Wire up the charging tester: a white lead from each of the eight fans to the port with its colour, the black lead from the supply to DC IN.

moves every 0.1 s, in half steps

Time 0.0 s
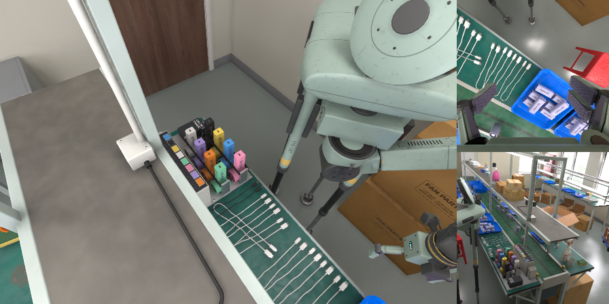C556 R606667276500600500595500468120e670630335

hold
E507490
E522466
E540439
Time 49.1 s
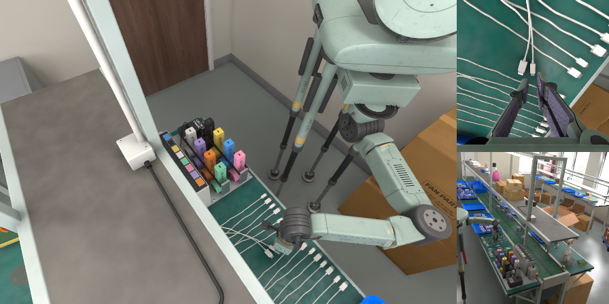C556 R545723299500600500549500587016e635671301

hold
hold
R500520500e498518501
R502540499
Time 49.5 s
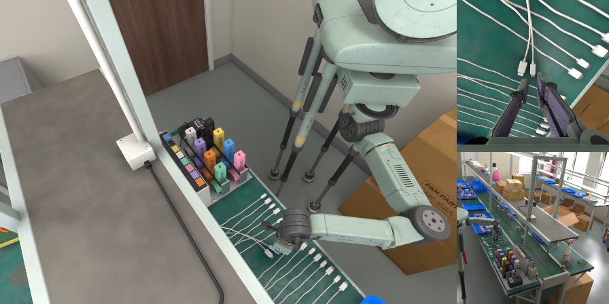C556 R545725299500600500549500587016e635672301

R503546500
R503538500
R503530500
R500522500
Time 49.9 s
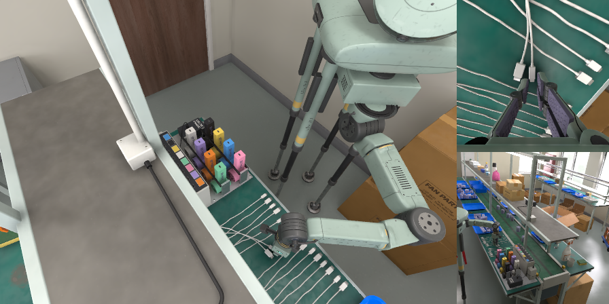C556 R545733299500600500549500587016e636677302

R491512504
R481506509
R478502514
R478500514
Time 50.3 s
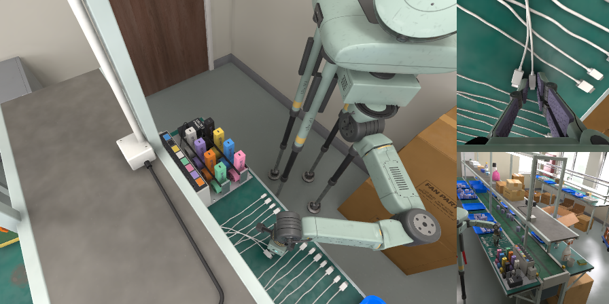C556 R542734301500600500549500587016e633677301

R478500514
R478500511
R488500507
hold
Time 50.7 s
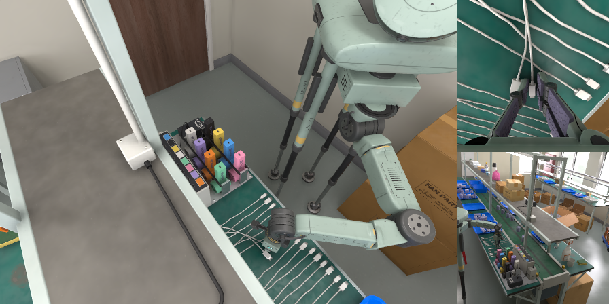C556 R538734303500600500549500587016e629677301

R500500500
hold
hold
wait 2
R500500500500500500484
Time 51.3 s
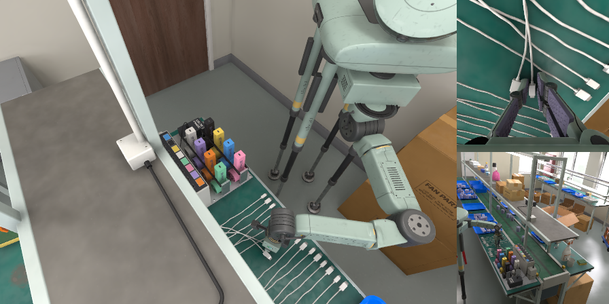C556 R538734303500600500549500587016e629677301

hold
hold
hold
hold
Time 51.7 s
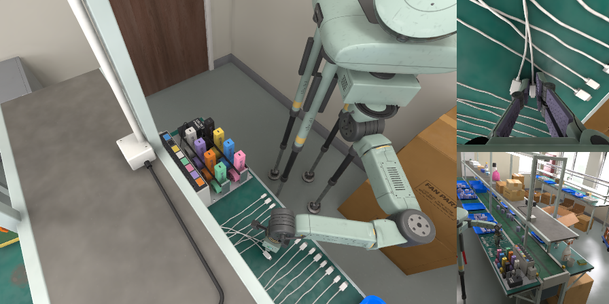C556 R538734303500600500549500587011e629677301

hold
hold
hold
hold
hold
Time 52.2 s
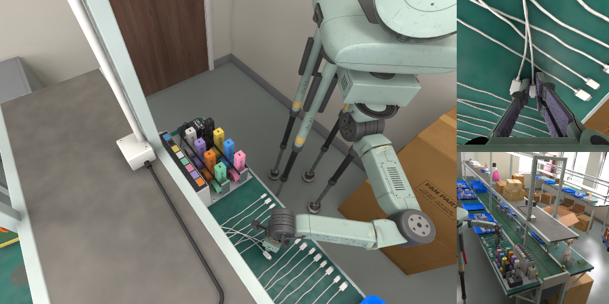C556 R538734303500600500549500587011e629677301

R495456504502496503500
R489412508503490508500
R481388511505486511500
R476394518507482512500e493472498
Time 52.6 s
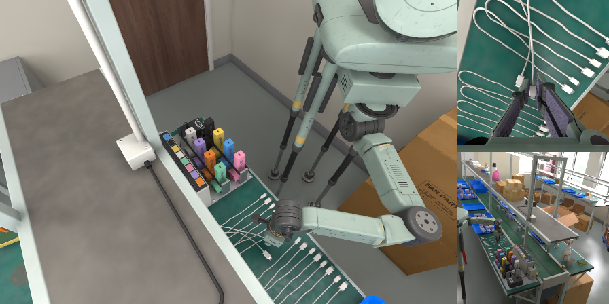C556 R536717305494600502542500591011e629671300

R468398524507480517500e490472497
R461398528509478519500e484468499
R456400532507476520500e482468499
R455400533506476518500
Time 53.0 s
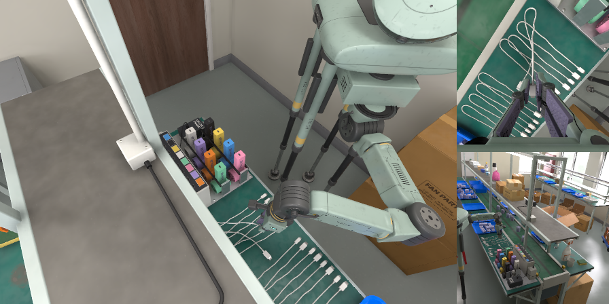C556 R528696311481598505527500596011e626665300

R456406535504478519500
R455408533504478519500
R455404533505476521500
R456402532503476520500
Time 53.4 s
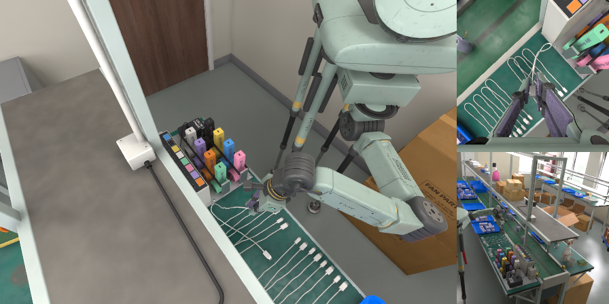C556 R518676318467594504510500599011e621656300

R461400531501478522500
R464396529500478520500e477452509
R471396524500476520500
R475394521500476520500
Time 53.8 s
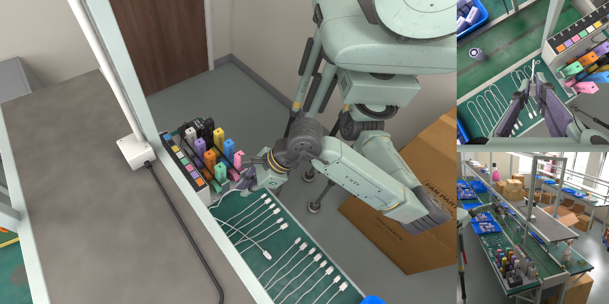C556 R512655323454589497493500600011e616646302

R480390517498476521500
R485392513497478520500
R488392511497478520500e494444522
R490392510495478521500e493444525
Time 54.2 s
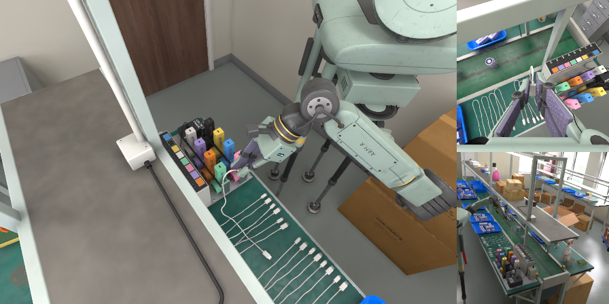C556 R509632326443581487477500597011e615633306

R491388509495476521500e490444527
R491388509494476519500e473456524
R491392509493478518500e470456527
R491390509491478519500e465456530
